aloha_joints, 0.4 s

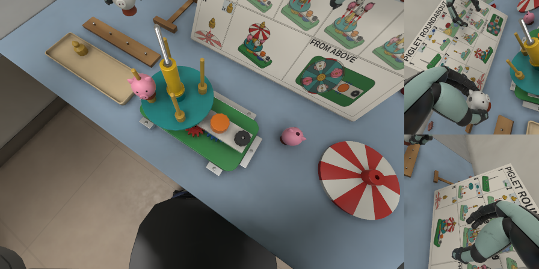R joints 127 79 -56 121 127 -107 91, 523 -140 180, 0 0 -100, 95 31 0, 47, tips 13 10 105, 20 69 106, 6 69 106. L joints 107 70 -40 107 136 -98 30, 552 119 155, 1 0 -100, -40 92 -1, 28, tips 13 -17 105, 20 -57 106, 5 -57 106. Torso joints 37. Base. Head 1 46. Camera 297 1 289, 29 1 -96, 1 -100 -1
[1.867, 1.225, -0.692, 1.860, 2.368, -1.709, 0.523, 0.34, 0.013, -0.017, 0.105, 0.020, -0.057, 0.106, 0.005, -0.057, 0.106, 2.214, 1.381, -0.972, 2.120, 2.213, -1.870, 1.594, 0.58, 0.013, 0.010, 0.105, 0.020, 0.069, 0.106, 0.006, 0.069, 0.106, 0.037, 0.000, 0.000, 0.000, 0.017, 0.803]

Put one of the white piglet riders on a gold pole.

[1.969, 1.116, -0.700, 1.921, 2.491, -1.731, 0.526, 0.16, 0.013, -0.026, 0.103, 0.019, -0.051, 0.105, 0.005, -0.051, 0.104, 2.214, 1.380, -0.972, 2.119, 2.212, -1.870, 1.594, 0.58, 0.013, 0.010, 0.105, 0.020, 0.069, 0.106, 0.006, 0.069, 0.106, 0.037, 0.000, 0.000, 0.000, 0.017, 0.803]
